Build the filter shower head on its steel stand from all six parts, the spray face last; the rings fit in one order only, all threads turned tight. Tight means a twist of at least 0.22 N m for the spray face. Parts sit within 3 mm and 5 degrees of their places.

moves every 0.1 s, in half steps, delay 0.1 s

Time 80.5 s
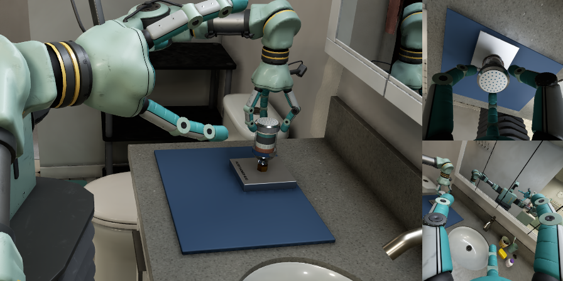C525 R501548400576507565565501424142t500418647i571541647m429541647e465583305 L541631554500600500598500481065t500541646i535480646m465480647e471581559

L498498499500350500500
L497496498502350501500
L497498498500348500500
L497496498500350500500
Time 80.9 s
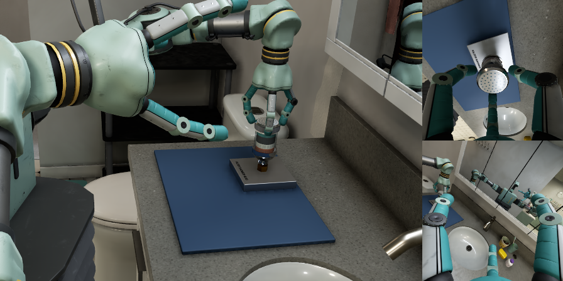C525 R501548400576507565565501424142t500418647i571541647m429541647e465583305 L541631554500600500576500565065t500541646i535480646m465480647e471583559

L497496498500350500500
L498496499500350500500
L498498499500348500500
L498498499502348501500
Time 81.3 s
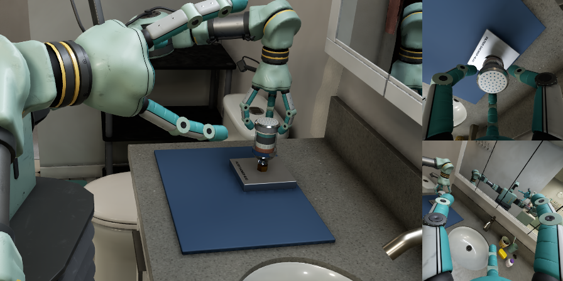C525 R501548400576507565565501424142t500418647i571541647m429541647e465583305 L541631554500600500498500600065t500541646i535480646m465480647e472585559

L497498498500350500500
L498496496500350500500
L497496498500350500500
L497496498500348500500
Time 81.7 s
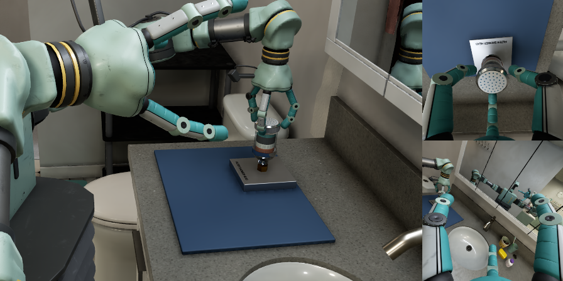C525 R501548400576507565565501424142t500418647i571541647m429541647e465583305 L541631553500600500421500561065t500541646i535480646m465480647e472588559

L498496499500358500500t500497501i497502500m504502500
L498498499500400500500t500496501i496503500
L498498499500450500500t500496500m505503500
Lt500495500i496502500m505503500
